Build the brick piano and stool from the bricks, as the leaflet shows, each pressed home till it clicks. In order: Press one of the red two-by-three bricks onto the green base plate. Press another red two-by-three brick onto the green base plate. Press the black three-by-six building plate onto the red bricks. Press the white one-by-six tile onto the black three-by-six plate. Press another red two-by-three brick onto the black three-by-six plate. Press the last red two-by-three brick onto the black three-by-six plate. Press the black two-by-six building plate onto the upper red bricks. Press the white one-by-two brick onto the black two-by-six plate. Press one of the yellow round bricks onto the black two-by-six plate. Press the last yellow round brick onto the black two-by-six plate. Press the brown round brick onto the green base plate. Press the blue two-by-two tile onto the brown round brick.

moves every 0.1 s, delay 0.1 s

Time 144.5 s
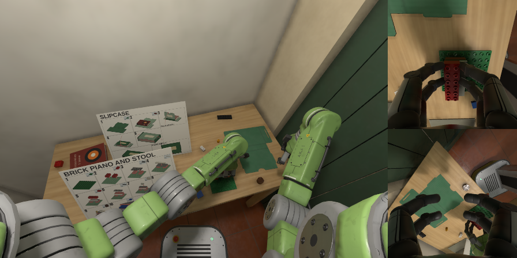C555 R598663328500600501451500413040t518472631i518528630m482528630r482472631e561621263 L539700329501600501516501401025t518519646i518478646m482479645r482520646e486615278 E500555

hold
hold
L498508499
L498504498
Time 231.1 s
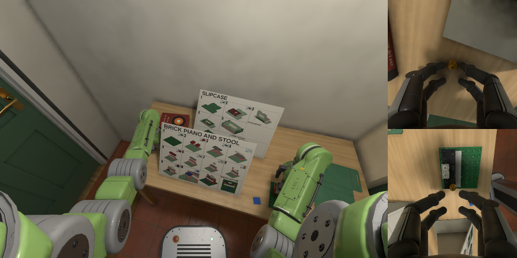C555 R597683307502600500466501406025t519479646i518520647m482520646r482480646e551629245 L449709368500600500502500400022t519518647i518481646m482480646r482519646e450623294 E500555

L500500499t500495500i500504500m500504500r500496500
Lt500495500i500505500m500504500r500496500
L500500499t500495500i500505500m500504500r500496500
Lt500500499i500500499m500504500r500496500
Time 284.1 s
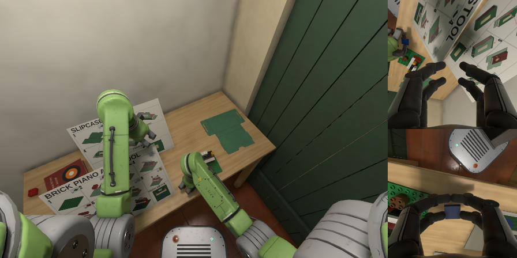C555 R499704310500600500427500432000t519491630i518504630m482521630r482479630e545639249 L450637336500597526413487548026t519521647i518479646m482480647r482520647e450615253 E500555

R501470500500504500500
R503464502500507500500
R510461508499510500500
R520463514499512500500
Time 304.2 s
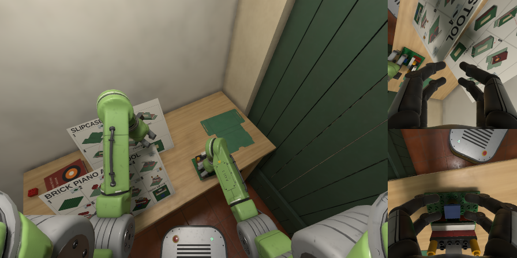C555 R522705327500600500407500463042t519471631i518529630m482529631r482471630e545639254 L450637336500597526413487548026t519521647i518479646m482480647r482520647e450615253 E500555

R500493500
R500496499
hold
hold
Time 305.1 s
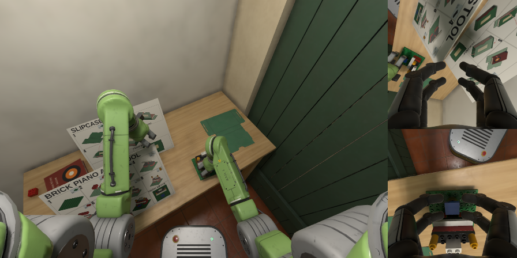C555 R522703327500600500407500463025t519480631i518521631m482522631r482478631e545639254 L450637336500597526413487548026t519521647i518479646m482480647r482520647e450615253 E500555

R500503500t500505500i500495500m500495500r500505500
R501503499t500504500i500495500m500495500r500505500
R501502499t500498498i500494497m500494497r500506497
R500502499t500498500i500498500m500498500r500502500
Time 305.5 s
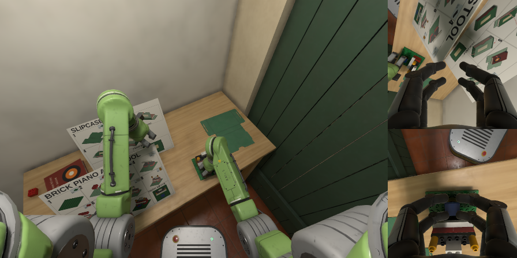C555 R522703327500600499407500463010t519487631i518513631m482513631r482486631e545639254 L450637336500597526413487548026t519521647i518479646m482480647r482520647e450615253 E500555

R500503499t500500499i500498499m500498499r500502499
R500505499t500507497i500492496m500492496r500508496
R500506500t500502500i500501501m500501501r500499501
R500509500t500502500i500498500m500498500r500502500
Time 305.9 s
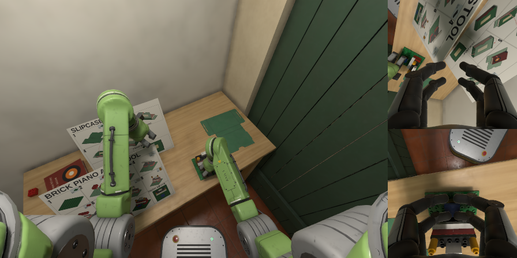C555 R522705327500600499407500463003t519488629i518507628m482508628r482492628e546639254 L450637336500597526413487548026t519521647i518479646m482480647r482520647e450615253 E500555

R500511500t500499502i500505503m500505503r500495503
R500512499
R501513498m500505503
Rm500506504r500495504
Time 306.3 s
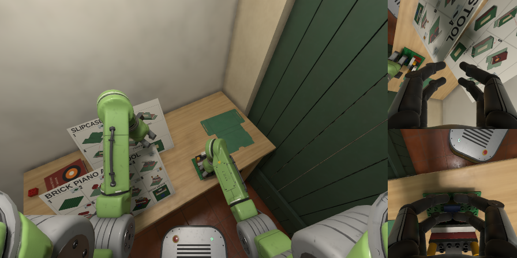C555 R522707328500600501407500463007t519488630i518511630m482508627r482491627e545640255 L450637336500597526413487548026t519521647i518479646m482480647r482520647e450615254 E500555

R501508498m500507505r500494505
R501501498m500507506r500494506
R501495498m500508506r500493506
R500495499m500508506r500493506
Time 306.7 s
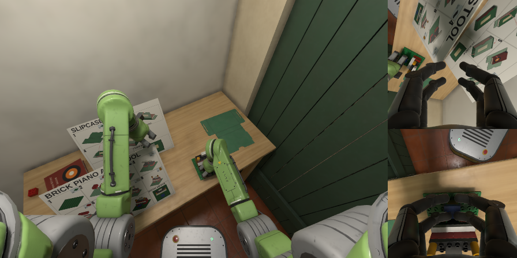C555 R522706327499600500407500463008t519488630i518511631m482511630r482489629e546640254 L450637336500597526413487548026t519521647i518479646m482480647r482520647e450615253 E500555

R500498499
Rm500498499r500501499
Rr500503497
R500500500t500497500i500503500m500498497r500501497
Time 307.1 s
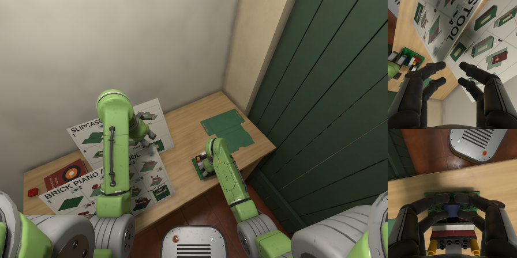C555 R522705327500600500407500463008t519488630i518511631m482516633r482485633e546639254 L450637336500597526413487548026t519521647i518479646m482480647r482520647e450615253 E500555

R500496500t500492500i500509500m500506498r500494498
R500490500t500487500i500514500m500512499r500487500
R500485499t500487501i500514500m500513500r500486500
R500484499
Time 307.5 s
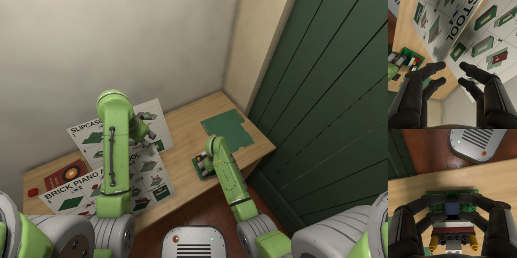C555 R522702327500600500407500463027t519478630i518521631m482521631r482479631e546639254 L450637336500597526413487548026t519521647i518479646m482480647r482520647e450615253 E500555

R500490499
hold
hold
Rt500500499
R500499499t500499499i500501500m500502500r500499500
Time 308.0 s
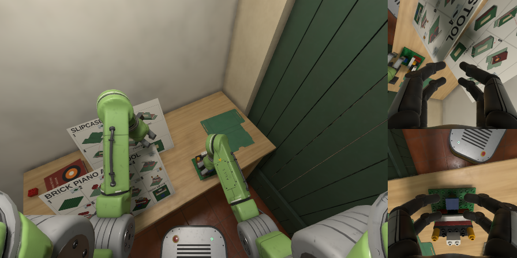C555 R522699327500600500407500463040t519472631i518528631m482528631r482472631e546638254 L450637336500597526413487548026t519521647i518479646m482480647r482520647e450615253 E500555

R500490499t500494502i500507504m500507504r500493504
R500479500t500491508i500510510m500513511r500491510
R500466500t500488514i500513514m500513514r500487514
R500458500i500509511m500509510
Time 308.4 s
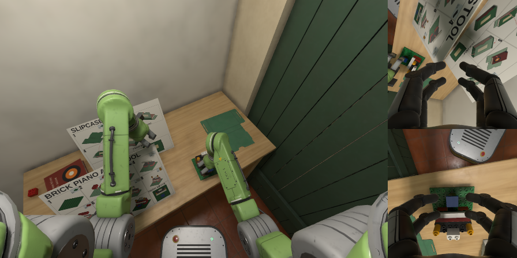C555 R522694327500600500407500463051t519467634i518534635m482534635r482466635e545637254 L450637336500597526413487548026t519521647i518479646m482480647r482520647e450615253 E500555

R500453500
R500454499t500497502
R500461499t500497501
R500470500t500499500
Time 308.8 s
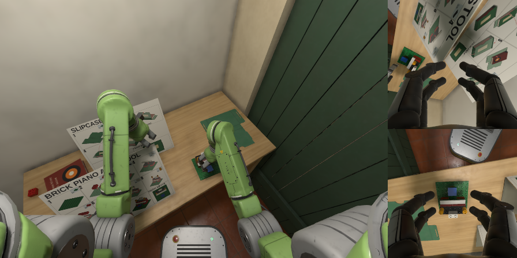C555 R522676327500600500407500463068t519458645i518543646m482543645r482457645e545633256 L450637336500597526413487548026t519521647i518479646m482480647r482520647e450615253 E500555

R500483500
hold
hold
hold
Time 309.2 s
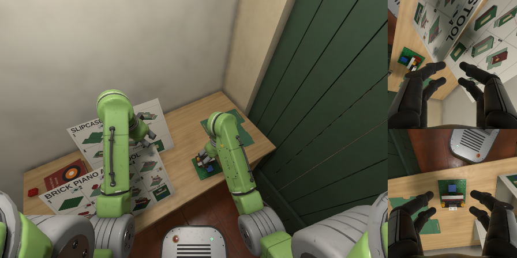C555 R522667327500600500407500463069t519457645i518543646m482543645r482457645e544629257 L450637336500597526413487548026t519521647i518479646m482480647r482520647e450615253 E500555

hold
hold
hold
hold
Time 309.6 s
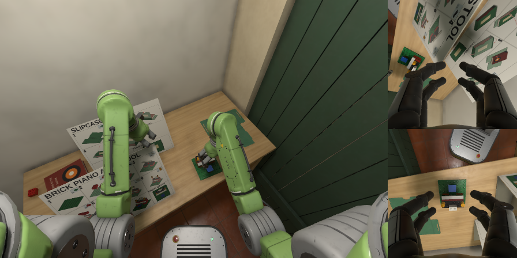C555 R522667327500600500407500463069t519457645i518543646m482543645r482457645e544628258 L450637336500597526413487548026t519521647i518479646m482480647r482520647e450615253 E500555

hold
hold
hold
hold
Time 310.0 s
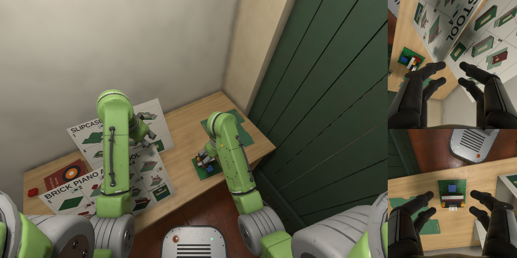C555 R522667327500600500407500463069t519457645i518543646m482543645r482457645e544628258 L450637336500597526413487548026t519521647i518479646m482480647r482520647e450615253 E500555

done
